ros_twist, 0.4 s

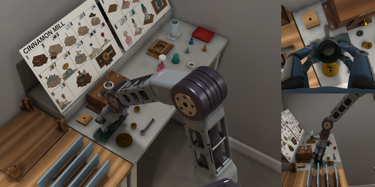R 814 -110 58, 32 -11 -94, -31 -95 0, 54, tips 19 -35 146, 18 35 146, -18 34 146, -18 -34 146. Camera 252 534 1194, 36 -55 -75, -83 -55 1

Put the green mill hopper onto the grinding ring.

twist: {linear: {x: -0.006, y: -0.128, z: 0.182}, angular: {x: 0.00, y: -0.01, z: -0.04}}
gripper: {position: 0.039}
thumb: {thumb_x: 0.000, thumb_y: 0.000, thumb_z: 0.000}
index: {index_x: 0.000, index_y: 0.000, index_z: 0.000}
middle: {middle_x: 0.000, middle_y: 0.000, middle_z: 0.000}
ring: {ring_x: 0.000, ring_y: 0.000, ring_z: 0.000}
